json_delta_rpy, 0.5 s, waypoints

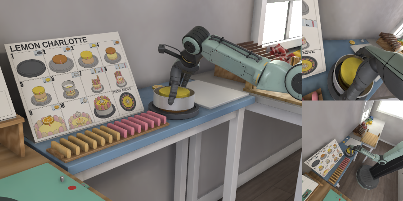R 467 -354 61, 24 -3 -97, -9 -100 1, 115, tips 19 -25 140, 27 137 142, 5 137 143, -16 133 142. Base. Camera 548 978 486, -1 -95 -32, -100 0 2

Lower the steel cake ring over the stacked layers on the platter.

{"arm": {"position": {"x": -0.3, "y": 0.2, "z": -12.9}, "rotation": {"roll": -0.1, "pitch": -0.2, "yaw": 0.0}, "thumb": {"thumb_x": -2.0, "thumb_y": 5.0, "thumb_z": 1.0}, "index": {"index_x": -0.7, "index_y": -10.9, "index_z": 4.0}, "middle": {"middle_x": 0.0, "middle_y": -5.4, "middle_z": 1.2}, "ring": {"ring_x": 0.7, "ring_y": -3.0, "ring_z": 1.0}}, "base": {"forward": 0.6, "left": 0.0, "turn_left": 0.0}}
